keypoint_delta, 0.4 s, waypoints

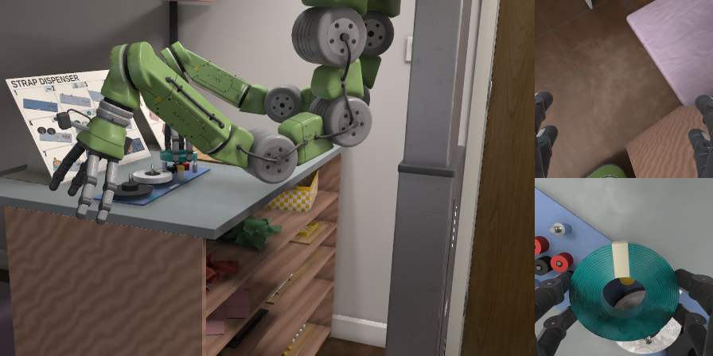R -234 365 1718, 1 100 0, 32 0 -95, 90, tips 19 -53 147, 18 53 148, -18 54 148, -18 -52 148. L -323 316 1073, -38 91 -17, -56 -8 82, 126, tips 18 74 147, 18 -74 147, -18 -74 147, -18 74 147. Base. Camera 449, 1 24 97, 100 -3 0

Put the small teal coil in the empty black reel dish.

R459492417468499464529500535t500514500i500479500m500478500r500521500 L500500500 B500500500
